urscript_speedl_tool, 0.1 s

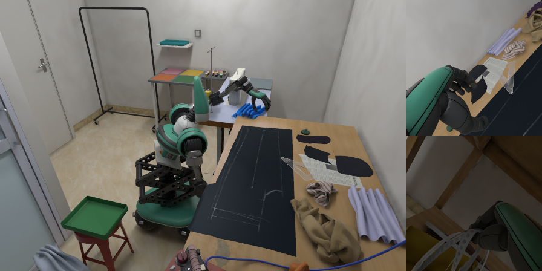R 494 1226 1241, 51 86 -3, 86 -51 -6, 0, tips 13 48 124, 21 52 126, 3 46 125, -12 47 121, -28 49 109. L 358 663 1440, 26 94 -22, -74 34 58, 57, tips 15 -10 124, 21 -82 126, 4 -83 125, -13 -83 121, -28 -85 109. Base. Camera 1731, -1 51 86, 100 1 0

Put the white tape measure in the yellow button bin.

speedl(in_tool([0.000, -0.018, 0.032, 0.09, 0.01, 0.01]), a=5) # right
rq_move(255) # right
set_thumb([0.000, 0.000, 0.000]) # right
set_index([0.000, 0.000, 0.000]) # right
set_middle([0.000, 0.000, 0.000]) # right
set_ring([0.000, 0.000, 0.000]) # right
set_little([0.000, 0.000, 0.000]) # right
speedl(in_tool([0.000, 0.000, 0.000, 0.00, 0.00, 0.00]), a=5) # left
rq_move(104) # left
set_thumb([0.000, 0.000, 0.000]) # left
set_index([0.000, 0.000, 0.000]) # left
set_middle([0.000, 0.000, 0.000]) # left
set_ring([0.000, 0.000, 0.000]) # left
set_little([0.000, 0.000, 0.000]) # left
set_base([0.000, 0.000, 0.00])
